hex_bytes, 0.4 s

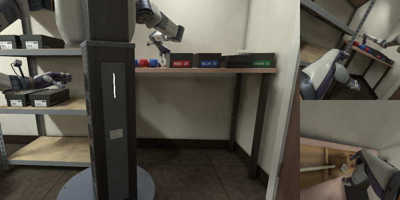R 133 -11 1495, 16 97 -20, 70 3 71, 45, tips 15 7 124, 15 89 126, 7 43 74, -10 40 66, -21 39 59. L -425 90 867, 95 23 19, 10 34 -94, 96, tips 15 12 123, 21 -106 124, 4 -106 125, -13 -107 122, -28 -104 102. Base. Camera 854, 0 21 98, 100 0 0

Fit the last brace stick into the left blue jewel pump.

8717CE7A782A7B8668CAD7FE88680280074D7FE800800800800800800800800800800800800800800800000800800800800800800800800800800800800800800800800800800
